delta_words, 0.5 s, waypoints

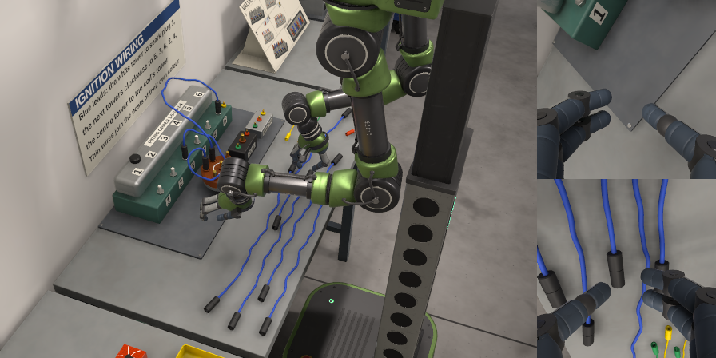R 116 1365 1528, -10 97 21, -92 -17 35, 28, tips 0 -23 146, 12 21 146, -12 22 147. L -152 1310 1261, -56 78 27, 83 52 21, 28, tips 0 23 146, 12 -22 146, -12 -22 147. Base. Camera 1420, 0 68 73, 100 0 0

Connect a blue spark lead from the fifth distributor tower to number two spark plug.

R right 2 down 2 near 1 tipaway 0 open 1t500500500i500500500m500500500 L right 29 down 8 near 171 tipnear 26 cw 13 tipright 14 close 1t500500500i500501500m500500500 B500500500
